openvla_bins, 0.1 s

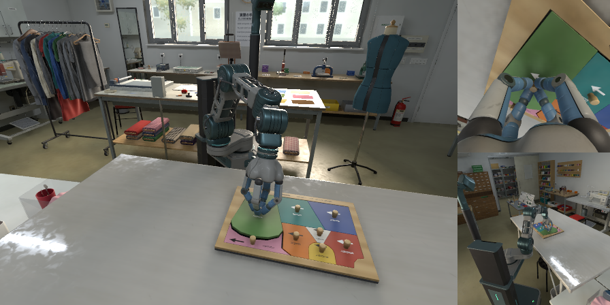R 93 166 727, -10 97 23, 90 19 -40, 10, tips 0 -15 156, 15 0 157, 0 13 157, -14 0 158. Base. Camera 516, 1 -89 -45

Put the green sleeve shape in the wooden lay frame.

128 129 128 130 128 128 0 128 128 128 128 128 128 128 128 128 128 128 128 128 128 128
